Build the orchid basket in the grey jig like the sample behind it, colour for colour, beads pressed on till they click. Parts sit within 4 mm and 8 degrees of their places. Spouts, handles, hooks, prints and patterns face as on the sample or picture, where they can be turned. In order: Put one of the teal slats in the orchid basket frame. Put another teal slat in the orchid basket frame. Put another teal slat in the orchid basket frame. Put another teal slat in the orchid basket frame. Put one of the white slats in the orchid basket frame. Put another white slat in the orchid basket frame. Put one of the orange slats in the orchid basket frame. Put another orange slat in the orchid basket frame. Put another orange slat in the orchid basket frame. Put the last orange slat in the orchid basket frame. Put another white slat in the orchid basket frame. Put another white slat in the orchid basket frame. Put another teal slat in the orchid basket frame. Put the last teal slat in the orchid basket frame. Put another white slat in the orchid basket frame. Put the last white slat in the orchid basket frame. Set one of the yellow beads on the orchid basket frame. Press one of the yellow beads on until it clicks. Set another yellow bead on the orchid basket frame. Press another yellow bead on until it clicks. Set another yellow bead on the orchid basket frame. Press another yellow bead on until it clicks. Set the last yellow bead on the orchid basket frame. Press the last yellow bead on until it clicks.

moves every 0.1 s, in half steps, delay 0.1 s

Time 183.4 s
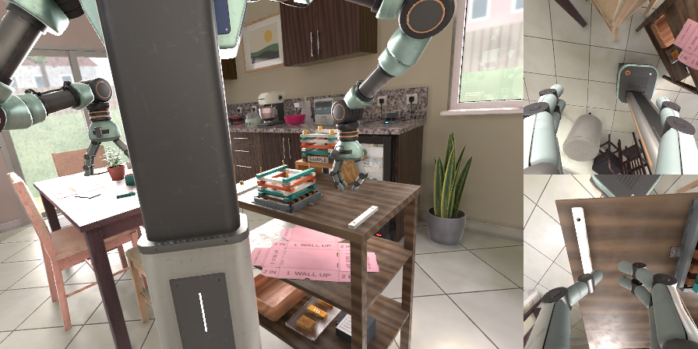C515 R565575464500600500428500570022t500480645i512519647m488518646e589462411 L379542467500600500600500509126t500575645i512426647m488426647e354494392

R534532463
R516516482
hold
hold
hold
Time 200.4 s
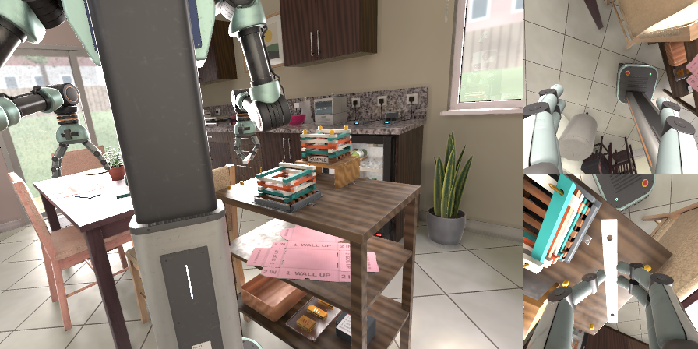C515 R482555538500600501400500508013t500485645i512515647m488515647e509511464 L349542475500600500596500527126t500575645i512426647m488426647e339494397

R557492408499448501500
R557500408500448500500
R554506408500448500500
R553510409499448499500
R546514420499454499500
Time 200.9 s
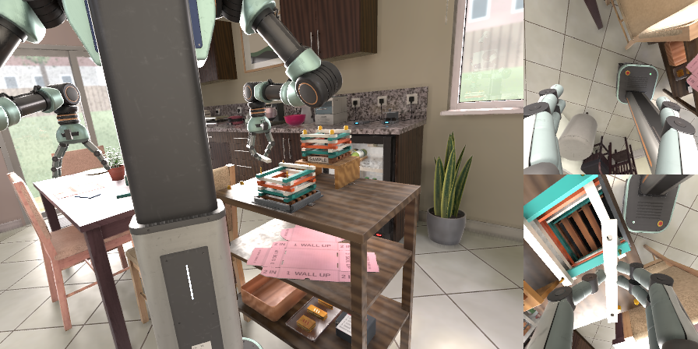C515 R498553514500600501409501459013t500485645i512515647m488515647e543492449 L349542475500600500596500527126t500575645i512426647m488426647e339494397

R539516430499460501500
R529512446499468501500
R520508460499478501500
R509504481500490500500
hold
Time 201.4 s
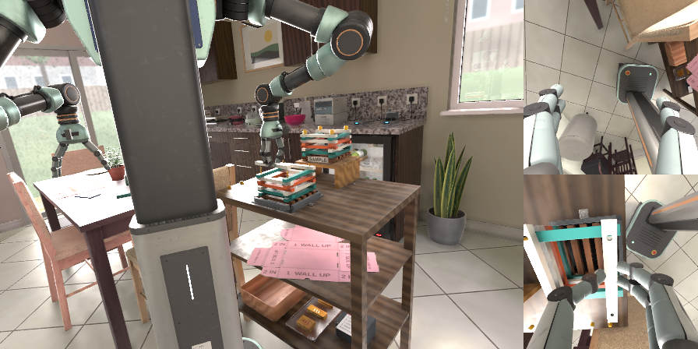C515 R507556497500600500428500431013t500485645i512515647m488515647e563465451 L349542475500600500596500527126t500575645i512426647m488426647e339494397

hold
hold
R501500499
hold
R503502500501498501500
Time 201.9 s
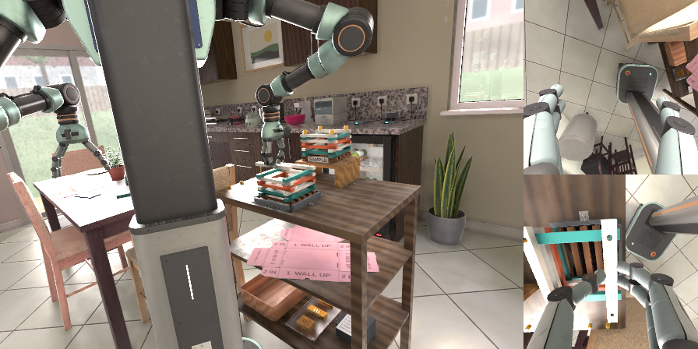C515 R508557496500600500429500430013t500485645i512515647m488515647e564464451 L349542475500600500596500527126t500575645i512426647m488426647e339494397

R503504500501496501500
R501504501501496501500
R501504501
R501506501
R500508500
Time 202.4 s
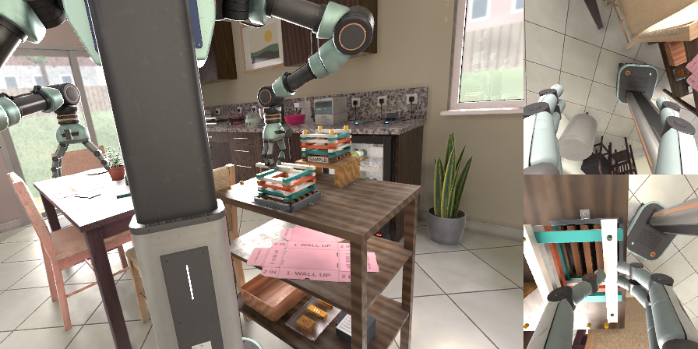C515 R508558496499600501431500428013t500485645i512515647m488515647e564464451 L349542475500600500596500527126t500575645i512426647m488426647e339494397

R499506499
R499506499
R500506500
R500506500
hold
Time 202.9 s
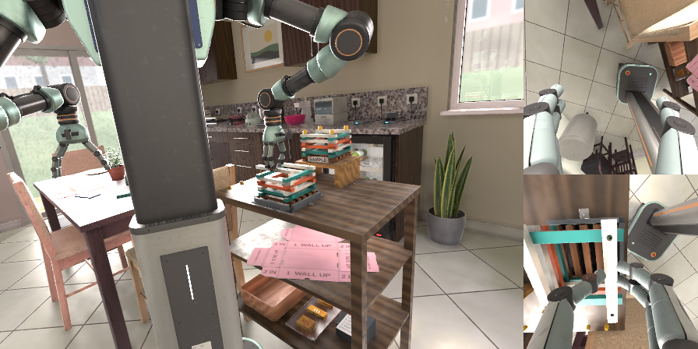C515 R508560496499600501431500428013t500485645i512515647m488515647e562467447 L349542475500600500596500527126t500575645i512426647m488426647e339494397

hold
hold
R500510500
R499522499t500509497i500493498m500492497
R499520499t500503499i500498499m500497499
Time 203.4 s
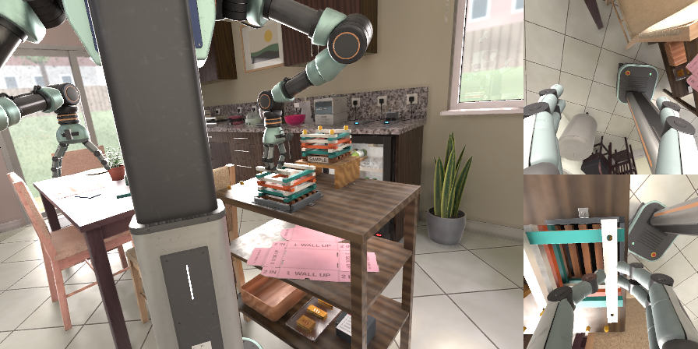C515 R508562496499600501431500428013t500485645i512515647m488515647e560469445 L349542475500600500596500527126t500575645i512426647m488426647e339494397

R500510497t500499500i500501500m500501500
R500504500t500498500i500502500m500502500
Rt500497500i500503500m500503500
Rt500496500i500504500m500504500
Rt500495500i500504500m500505500
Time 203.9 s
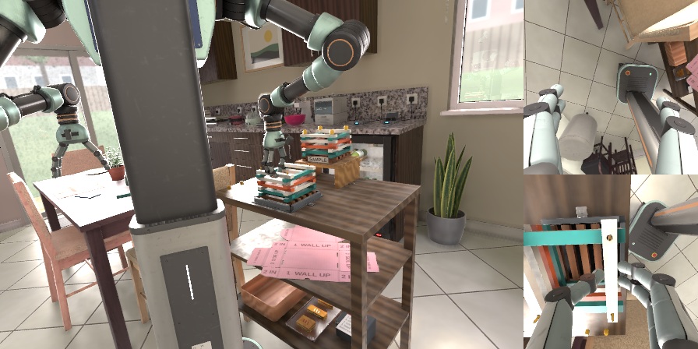C515 R508564496499600501431500428019t500482646i512518647m488518647e556474441 L349542475500600500596500527126t500575645i512426647m488426647e339494397

hold
hold
R501474499
R500450503
R490448528
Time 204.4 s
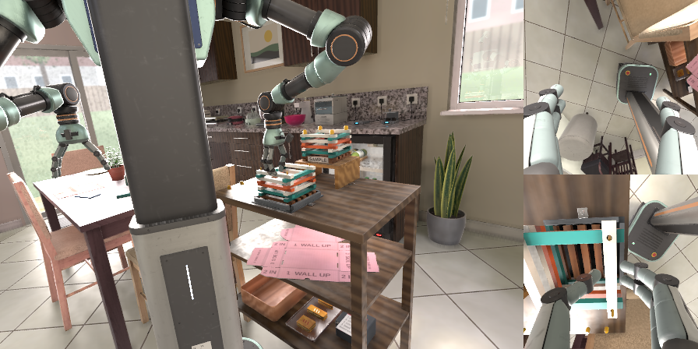C515 R508561496499600501431501428027t500477646i512521647m488522647e559471443 L349542475500600500596500527126t500575645i512426647m488426647e339494397

R482460554t500502499i500499499m500498499
R477480570t500505499i500496499m500495499
R472498577t500501500i500499500m500499500
R466510582t500503499i500498499m500497499
R462518589t500499500i500500501m500501500
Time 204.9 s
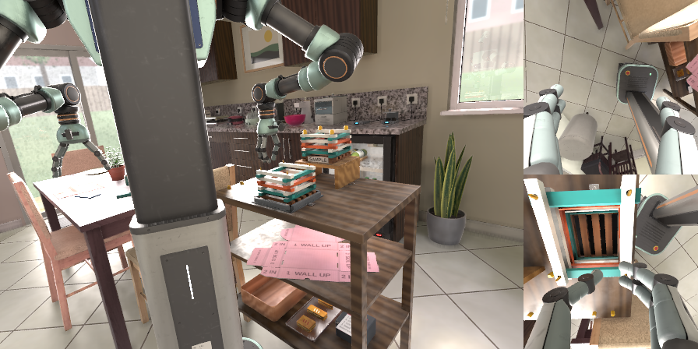C515 R503555513499600501430500428022t500480645i512519646m488519647e556479452 L349542475500600500596500527126t500575645i512426647m488426647e339494397

R457524596
R456526594
R453528597
R452528593500502497500
R448528588
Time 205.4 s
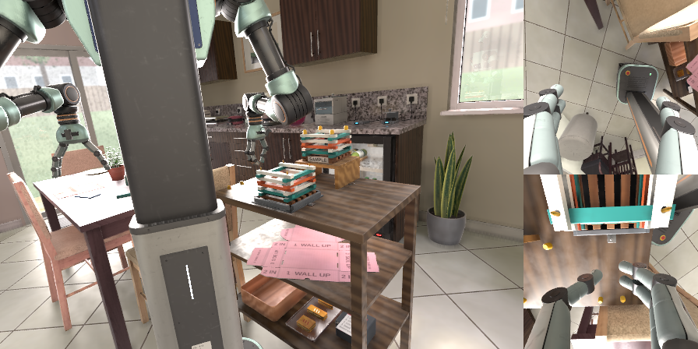C515 R490562539499600500430500428023t500480645i512519647m488520646e522507463 L349542475500600500596500527126t500575645i512426647m488426647e339494397

R445530585
R446532584
R446534584
R448538580
R447544581
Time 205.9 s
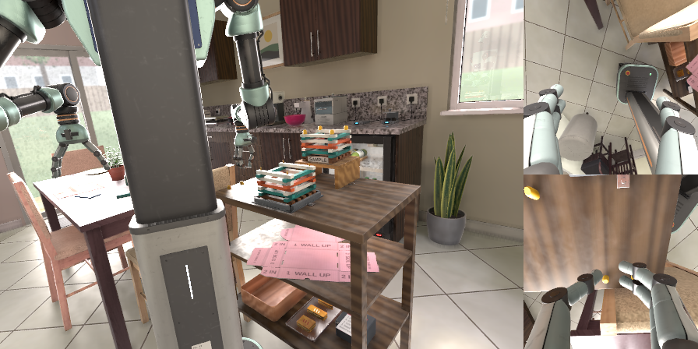C515 R477570560500600500430500429023t500480645i512519647m488520646e497511483 L349542475500600500596500527126t500575645i512426647m488426647e339494397

R457546566500500500500
R472546544
R486536521
R498516504
hold
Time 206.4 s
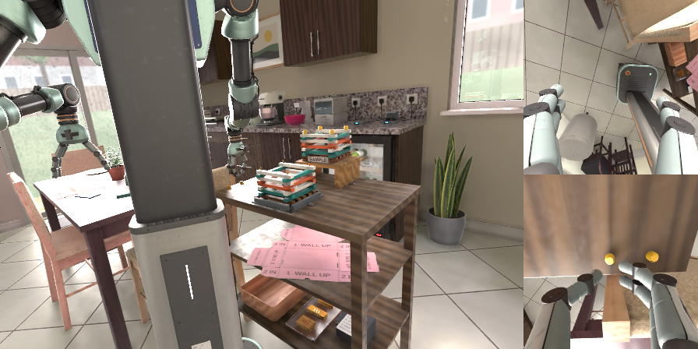C515 R466583576500600499430500428023t500480645i512519647m488520646e485504501 L349542475500600500596500527126t500575645i512426647m488426647e339493397

hold
hold
hold
R504516499500502500500
R504534499
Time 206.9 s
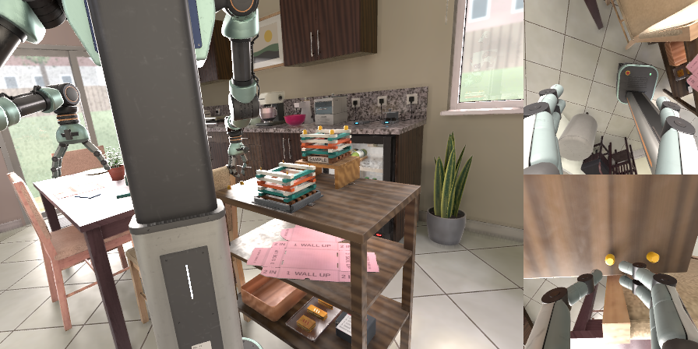C515 R467583576500600500430500429023t500480645i512519647m488520646e485504501 L349542475500600500596500527126t500575645i512426647m488426647e339494397

R504538499500502500500
R501530499
R501520499
R500516497t500503500i500496499m500496500
R501508499t500502500i500497499m500498500
